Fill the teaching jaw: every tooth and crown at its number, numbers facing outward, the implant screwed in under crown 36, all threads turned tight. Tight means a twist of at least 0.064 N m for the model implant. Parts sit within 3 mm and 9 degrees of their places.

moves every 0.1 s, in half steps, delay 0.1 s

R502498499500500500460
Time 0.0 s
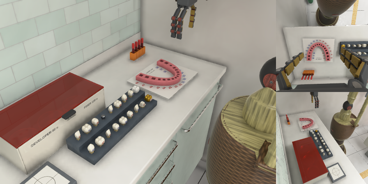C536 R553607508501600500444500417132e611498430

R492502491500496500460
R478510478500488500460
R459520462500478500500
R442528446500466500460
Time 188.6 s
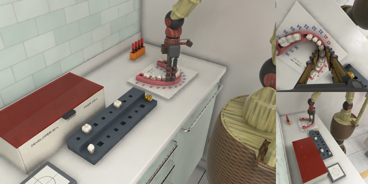C536 R542664512500600500517500401030e586515459

R488432479500498500500
R474432455498494501503
R451450425500488500500
R435474401500482500500
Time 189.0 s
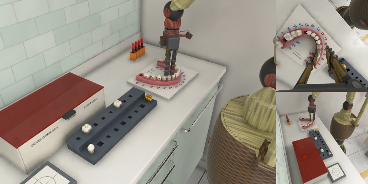C536 R538652507500600500519501402030e590510452

R425490389499480498500
R424496387497478499500
R424498387498476501500
R427498388497476502500
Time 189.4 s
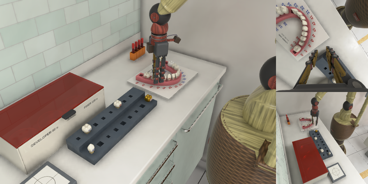C536 R523650485501600501533501406033e587508443

R427496388497474502500
R425496389497474502500
R425498389497474502500
R425500389497474502500
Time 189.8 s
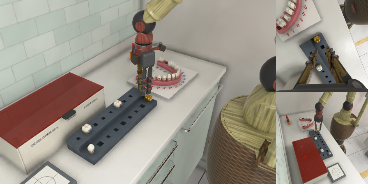C536 R507650462501600501550501413033e581509436

R425500389498472501500
R425498389498472501500
R425496389497474502500
R425496389497476502500
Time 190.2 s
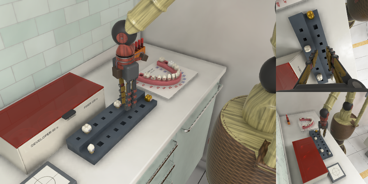C536 R491650440501600501565500424033e571512428

R425498389497476502500
R428500389498478501500
R430498393498480501500
R434498400497484502500
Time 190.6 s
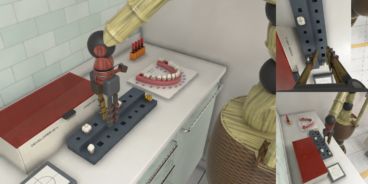C536 R476650417501600501576500435033e561517420

R444500417497488502500
R454504434498490504500
R474514460
R491522485498498501500
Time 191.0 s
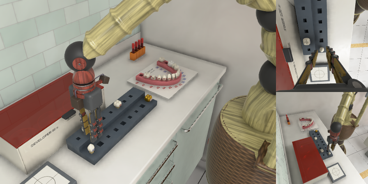C536 R464651401500600501581500442033e552522412

R502516499
hold
hold
R503498501
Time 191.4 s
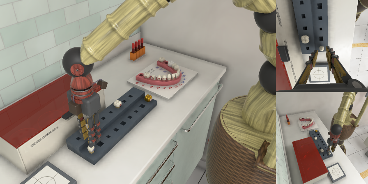C536 R463654400501600500582500442033e550524411

hold
hold
hold
R504496502
hold
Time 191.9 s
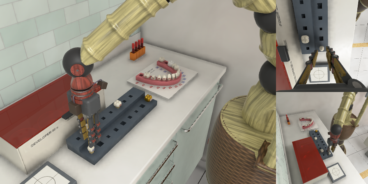C536 R463654400500600500582500442033e550525411

hold
hold
R503496501
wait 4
R504494500
hold
hold
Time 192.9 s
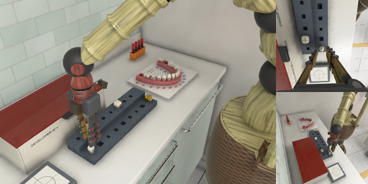C536 R463654400500600500582500442033e550524411

hold
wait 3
R504512502
R502528503
R502544503
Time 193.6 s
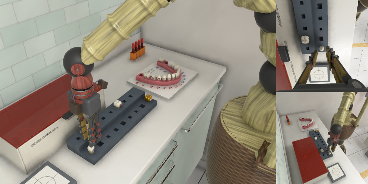C536 R463654400500600500582500442033e550525411

R501546502
R503540501
R504526500
R504512500
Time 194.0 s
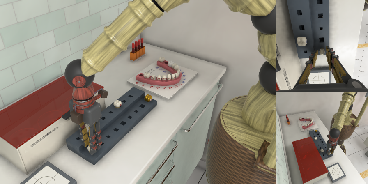C536 R463664401501600500582499442033e545529411

Re487502498
hold
R503496501501500502467
hold
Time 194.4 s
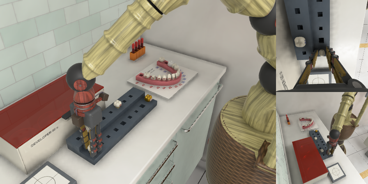C536 R463666400500600500582500442033e544529411

hold
hold
hold
hold
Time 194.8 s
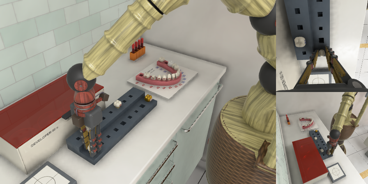C536 R463666400500600501582500442025e545529411

hold
hold
hold
hold
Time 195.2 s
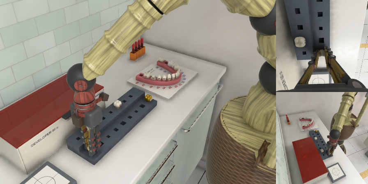C536 R463666400500600501582500442020e545529411

hold
hold
R503474501
R504450502
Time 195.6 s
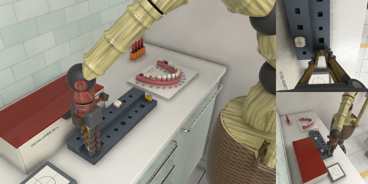C536 R463666401500600501582500442020e545529411

R509420511500496500500
R521410524499494498500
R540414553499490498500
R561436583500488500500
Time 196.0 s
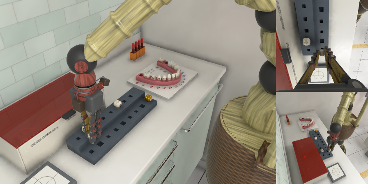C536 R466651404499600500583501445020e551522413

R573464603500486500500
R577484610502484499500
R580496611502484496500
R580498611502482499500
